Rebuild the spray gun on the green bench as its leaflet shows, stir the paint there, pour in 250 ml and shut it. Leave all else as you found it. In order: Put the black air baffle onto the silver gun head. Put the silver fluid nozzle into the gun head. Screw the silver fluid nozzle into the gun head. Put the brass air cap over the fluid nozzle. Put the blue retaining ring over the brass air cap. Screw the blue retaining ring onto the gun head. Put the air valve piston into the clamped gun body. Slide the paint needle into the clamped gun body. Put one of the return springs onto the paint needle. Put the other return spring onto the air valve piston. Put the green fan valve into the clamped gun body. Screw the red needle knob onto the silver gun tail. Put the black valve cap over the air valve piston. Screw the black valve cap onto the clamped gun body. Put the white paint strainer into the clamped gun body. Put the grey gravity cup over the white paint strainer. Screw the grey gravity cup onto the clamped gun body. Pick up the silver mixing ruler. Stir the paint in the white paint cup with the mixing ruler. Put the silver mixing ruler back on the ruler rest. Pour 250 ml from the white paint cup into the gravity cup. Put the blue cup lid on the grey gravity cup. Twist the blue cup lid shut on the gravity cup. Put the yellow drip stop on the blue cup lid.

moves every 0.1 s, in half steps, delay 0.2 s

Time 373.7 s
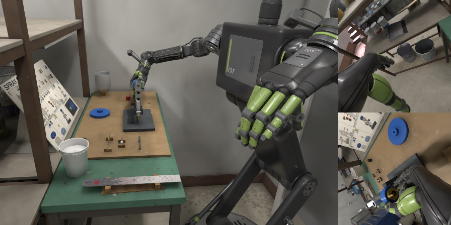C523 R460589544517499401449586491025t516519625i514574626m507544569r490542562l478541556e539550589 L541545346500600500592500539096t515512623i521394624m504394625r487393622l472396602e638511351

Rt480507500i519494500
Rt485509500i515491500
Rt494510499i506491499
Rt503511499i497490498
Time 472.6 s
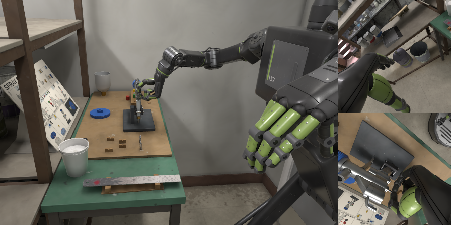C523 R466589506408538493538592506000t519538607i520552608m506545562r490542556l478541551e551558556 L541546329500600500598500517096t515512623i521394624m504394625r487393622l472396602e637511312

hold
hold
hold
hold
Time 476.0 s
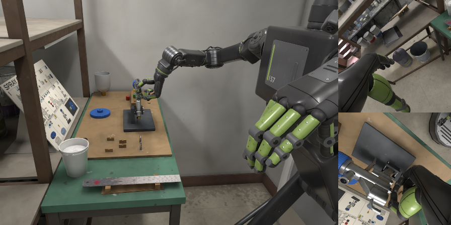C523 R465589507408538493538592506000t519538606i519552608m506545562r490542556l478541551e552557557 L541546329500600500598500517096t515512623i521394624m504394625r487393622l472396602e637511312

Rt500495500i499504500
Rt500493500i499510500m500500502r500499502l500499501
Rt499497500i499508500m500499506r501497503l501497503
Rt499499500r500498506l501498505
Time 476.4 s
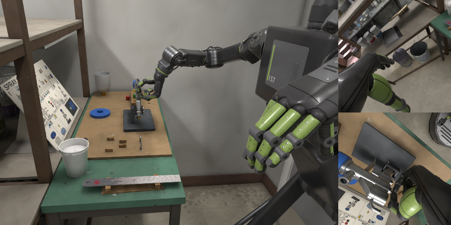C523 R466589507408538493538592506000t519536606i519554608m506545562r490542556l478541551e552557557 L541546329500600500598500517096t515512623i521394624m504394625r487393622l472396602e637511312

Ri500501500m500500506r500499504
R502498496m500500506r500500503
R503498490r500500502l500500502
R504500484r500500502
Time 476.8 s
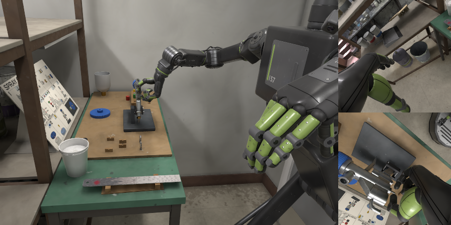C523 R465589507408538493538592506005t518533606i518562608m506544569r490540561l479539555e552557557 L541546329500600500598500517096t515512623i521394624m504394625r487393622l472396602e637511312

R504504482m500500502r500500502l500500502
R503508486r500500502
R501514494r500500502l501500502
R499514502
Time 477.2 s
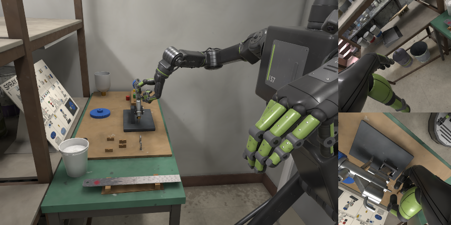C523 R466590504408538493538592506005t518533606i518562608m507544573r490540564l478539558e551559555 L541546329500600500598500517096t515512623i521394624m504394625r487393622l472396602e637511312

R500508504
R500502504
R501500503
hold
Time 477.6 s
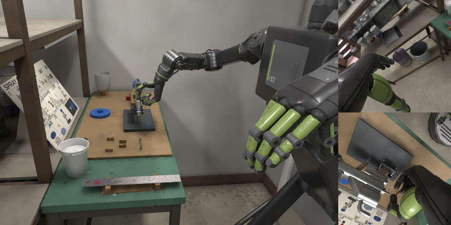C523 R466592504408538493538592506005t518533606i518562608m507544574r490540566l479539559e551560555 L541546329500600500598500517096t515512623i521394624m504394625r487393622l472396602e637511312

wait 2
R501498503
R502498505
R501498507
R499498506
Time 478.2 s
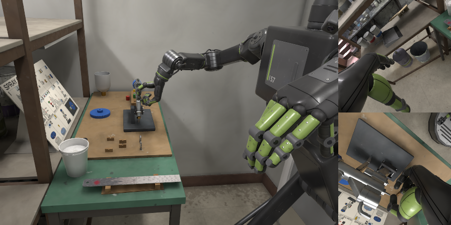C523 R466592504408538493538592506005t518533606i518562608m507544574r490540566l479539559e551560555 L541546329500600500598500517096t515512623i521394624m504394625r487393622l472396602e637511312

R499498506
R500498504
R500498504
R500498504
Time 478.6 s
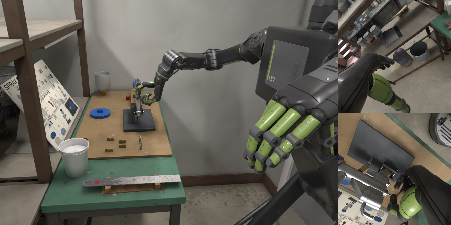C523 R466592505408538493538592506005t518533606i518562608m507544574r490540566l479539559e552559555 L541546329500600500598500517096t515512623i521394624m504394625r487393622l472396602e637511312

R500498504
R500500504
hold
R501498503
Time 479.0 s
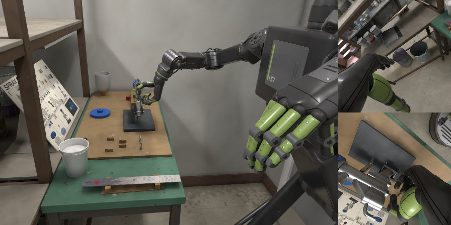C523 R465592506408538493538592506005t518533606i518562608m507544574r490540566l479539559e552559556 L541546329500600500598500517096t515512623i521394624m504394625r487393622l472396602e637511312

R503498504
R502498505
hold
hold
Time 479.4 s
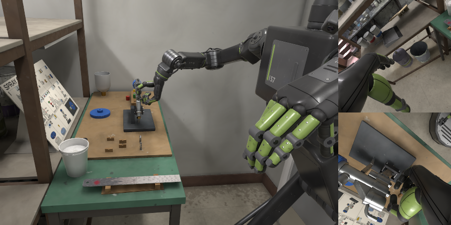C523 R465592507408538493538592506005t518533606i518562608m507544574r490540566l479539559e552558556 L541546329500600500598500517096t515512623i521394624m504394625r487393622l472396602e637511312

R501500503
R500500504
hold
R500498504
hold
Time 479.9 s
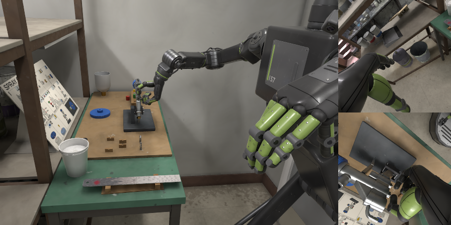C523 R465592507408538493538592506005t517533606i518562608m507544574r490540566l479539559e553558556 L541546329500600500598500517096t515512623i521394624m504394625r487393622l472396602e637511312

hold
hold
hold
Rt502500501
hold
Rt502500500
hold
hold
hold
hold
Rt502501500
hold
hold
hold
Rt502500500
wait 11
R511496487
R521490470497500501500
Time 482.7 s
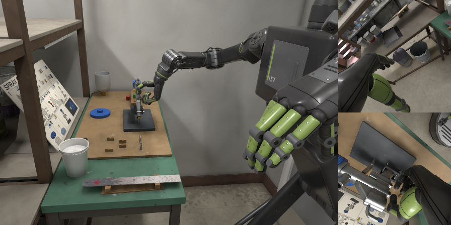C523 R465592507408538494538592506005t518533606i518562608m507544574r490540566l479539559e553558556 L541546329500600500598500517096t515512623i521394624m504394625r487393622l472396602e637511312

R524480461486496502500
R520468459470490503500t499500500
R519450452455484505500
R518432442448480506500
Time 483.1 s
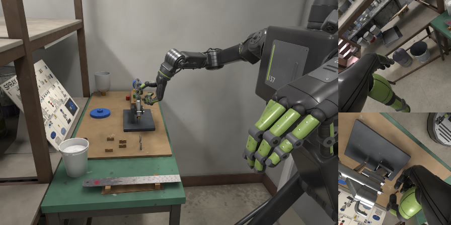C523 R468590502408537491537593502005t519533606i518562608m507544574r490540566l479539559e553559556 L541546329500600500598500517096t515512623i521394624m504394625r487393622l472396602e637511312

R517422435444480506500t499500500
R517420430443480507500
R518420427443480507500
R520422427443478507500
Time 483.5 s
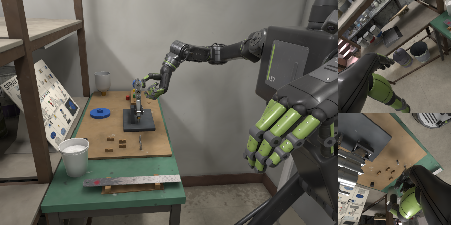C523 R472577489409527468536590474005t518533606i518562608m507544574r490540566l479539559e558553561 L541546329500600500598500517096t515512623i521394624m504394625r487393622l472396602e637511312

R525428427441478507500
R528436429441480507500
R533444429443480507500
R538452432443480507500
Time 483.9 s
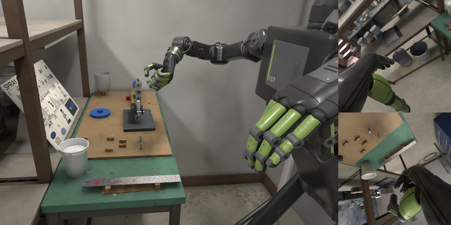C523 R477561473415505448538574444005t518533606i518562608m507544574r490540566l479539559e560554561 L541546329500600500598500517096t515512623i521394624m504394625r487393622l472396602e637511312

R548464434443480507500
R557478439443480507500
R570496443443480507500
R582510447445480508500
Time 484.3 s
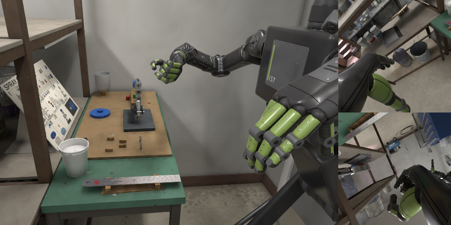C523 R486550458423477440545547424005t518533606i518562608m507544574r490540566l479539559e562570555 L541546329500600500598500517096t515512623i521394624m504394625r487393622l472396602e637511312

R596524456447482507500
R604530462450482506500
R605532467457486506500
R601528472466488506500
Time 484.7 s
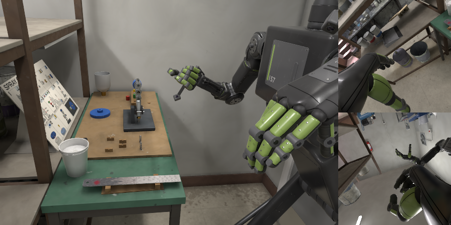C523 R503551446433450444555517418005t517533606i518562608m507544574r490540566l479539559e579596533 L541546329500600500598500517096t515512623i521394624m504394625r487393622l472396602e637511312

R585520477473490505500
R565512481480492504500
R546504485486492502500
R532500489488494501500e521498488
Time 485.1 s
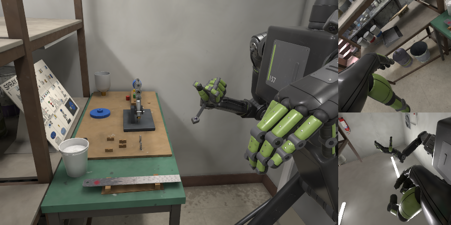C523 R523556441439436454562498421005t518533606i518562608m507544574r490540566l479539559e605603515 L542546329500600501598500517096t515512623i521394624m504394625r487393622l472396602e637511312

R516500495493496501500e510498498
hold
hold
hold
